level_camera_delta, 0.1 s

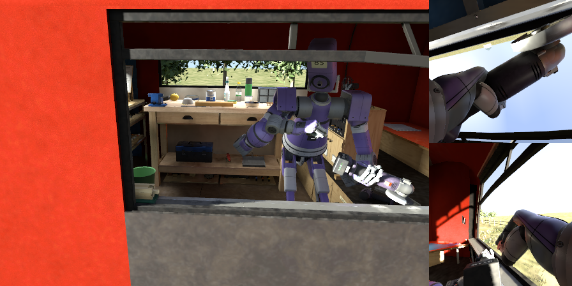R 482 297 1160, 84 54 7, 43 -57 -70, 0, tips 21 44 80, 18 48 125, 6 43 74, -10 40 66. L 702 417 1095, 24 -86 -44, 39 -33 86, 0, tips 19 -41 117, 23 -68 122, 4 -30 96, -7 -30 95. Base. Camera 1293, 0 28 96, 100 -1 0

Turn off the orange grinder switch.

R500499501500500500500t500500500i500500500m500500500r500500500 L501483507502500501500t501478491i500505499m499505495r501504496 B500500500
